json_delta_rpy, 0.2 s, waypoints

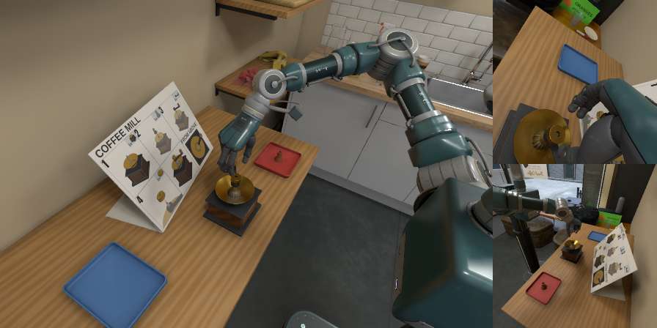R 516 -76 212, 1 0 -100, 24 97 0, 46, tips 14 17 125, 24 78 126, 6 77 126, -10 42 59, -22 41 53. Base. Camera 295 365 675, 30 -67 -68, -87 -48 9

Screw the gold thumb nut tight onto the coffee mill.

{"arm": {"position": {"x": -53.2, "y": -13.4, "z": 50.4}, "rotation": {"roll": 0.1, "pitch": -0.1, "yaw": 19.7}, "grip": 1.00, "thumb": {"thumb_x": 1.4, "thumb_y": -27.4, "thumb_z": -0.8}, "index": {"index_x": -0.1, "index_y": 25.4, "index_z": -0.3}, "middle": {"middle_x": 0.0, "middle_y": 27.3, "middle_z": -0.3}, "ring": {"ring_x": 0.0, "ring_y": -0.9, "ring_z": 5.5}, "little": {"little_x": 0.7, "little_y": -1.0, "little_z": 5.2}}, "base": {"forward": 0.0, "left": -0.2, "turn_left": 0.0}}
